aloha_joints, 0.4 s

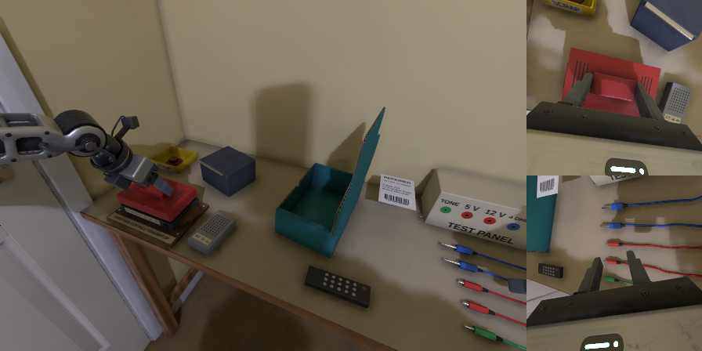R joints 28 56 -22 112 -108 73 17, 479 -246 84, 43 42 -80, 34 -90 -28, 42. L joints 33 99 -48 111 -99 46 22, 416 472 82, 48 1 -87, 3 -100 0, 71. Torso joints 336. Base. Head 26 36. Camera 119 39 445, 73 36 -59, 44 -90 0
[0.583, 1.736, -0.844, 1.938, -1.720, 0.805, 0.385, 0.65, 0.481, 0.969, -0.384, 1.952, -1.891, 1.277, 0.289, 0.38, 0.336, 0.000, 0.000, 0.000, 0.455, 0.629]

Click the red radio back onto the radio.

[0.561, 1.710, -0.868, 1.922, -1.759, 0.770, 0.400, 0.56, 0.487, 0.964, -0.389, 1.948, -1.894, 1.281, 0.290, 0.38, 0.336, 0.000, 0.000, 0.000, 0.455, 0.628]
